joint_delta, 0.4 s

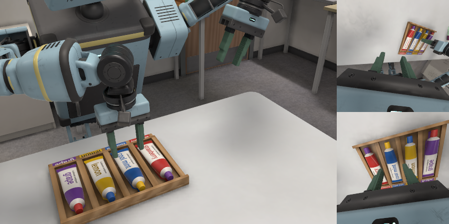R joints 132 18 -92 85 -77 93 -113, 530 -56 103, -1 0 -100, 0 -100 0, 53. L joints -10 131 55 93 141 -82 35, 490 248 247, 0 -41 -91, 0 -91 41, 44. Torso joints 383. Base. Camera 1117 -204 553, -78 35 -51, 43 90 -5

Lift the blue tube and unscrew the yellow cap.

R466481481458463469468500 L409518609406553503378487 T498 B500500500
